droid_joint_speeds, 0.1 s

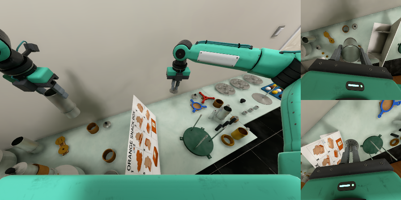R joints 102 35 -97 99 100 -88 64, 591 -148 337, -1 0 -100, -1 -100 0, 11. L joints 103 79 -75 129 101 -103 49, 426 371 441, 17 1 -98, -2 -100 -1, 56. Torso joints 710. Base. Head 0 47. Camera 137 -7 721, 68 0 -73, 0 -100 0

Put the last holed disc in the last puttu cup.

[0.00, 0.03, 0.00, 0.01, 0.00, 0.01, -0.01, 1.00, 0.01, -0.03, 0.00, 0.01, 0.01, -0.01, 0.04, 0.59, 0.000, -0.031, 0.163, 0.33, 0.00, 0.00]
